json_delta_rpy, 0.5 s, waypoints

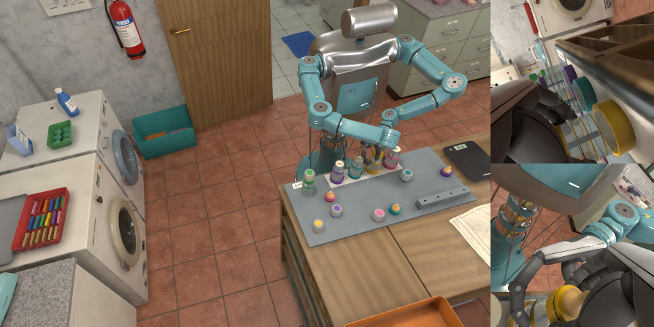R 469 -57 993, 1 -1 -100, -76 65 -1, 39, tips 14 18 124, 21 73 126, 4 72 125. L 468 -57 934, 87 -15 -47, 17 99 0, 44, tips 16 -16 124, 22 -77 125, 4 -75 125. Base. Camera 1231 -758 2063, -64 9 -76, 24 97 -9

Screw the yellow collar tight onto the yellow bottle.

{"right": {"position": {"x": -0.4, "y": 0.6, "z": -0.2}, "rotation": {"roll": 0.3, "pitch": -0.1, "yaw": -55.5}, "grip": 0.25, "thumb": {"thumb_x": 3.0, "thumb_y": 21.5, "thumb_z": -4.5}, "index": {"index_x": -0.6, "index_y": -14.8, "index_z": -3.6}, "middle": {"middle_x": 0.0, "middle_y": -9.1, "middle_z": -2.0}}, "left": {"position": {"x": -0.3, "y": -0.3, "z": 0.1}, "rotation": {"roll": 0.0, "pitch": 0.1, "yaw": 0.2}, "grip": 0.31, "thumb": {"thumb_x": 1.5, "thumb_y": -22.0, "thumb_z": -4.7}, "index": {"index_x": -0.7, "index_y": 15.2, "index_z": -2.9}, "middle": {"middle_x": 0.3, "middle_y": 8.0, "middle_z": -2.2}}, "base": {"forward": 0.1, "left": 0.1, "turn_left": 0.0}}
